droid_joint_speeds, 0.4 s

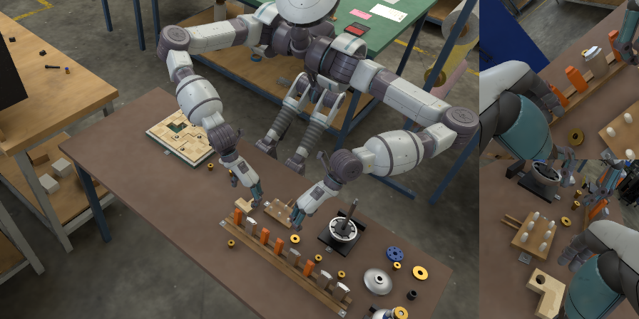R joints 132 17 -109 93 111 -38 -19, 696 193 74, -1 -1 -100, 9 100 -1, 95, tips 21 0 154, 30 115 155, 6 116 154. L joints 145 84 -116 117 73 -52 29, 671 433 115, 0 0 -100, -98 17 0, 49, tips 21 -23 153, 30 -92 155, 5 -92 155. Torso joints 351. Base. Camera 1453 704 1243, -55 -40 -73, -64 77 6

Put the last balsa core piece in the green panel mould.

[-0.04, -0.04, -0.01, -0.04, -0.02, 0.02, 0.00, 0.20, 0.000, 0.000, 0.000, 0.000, 0.000, 0.000, 0.000, 0.000, 0.000, 0.00, 0.00, 0.00, 0.00, 0.00, 0.00, 0.00, 0.59, 0.000, 0.000, 0.000, 0.000, 0.000, 0.000, 0.000, 0.000, 0.000, 0.000, 0.000, 0.000, 0.000]
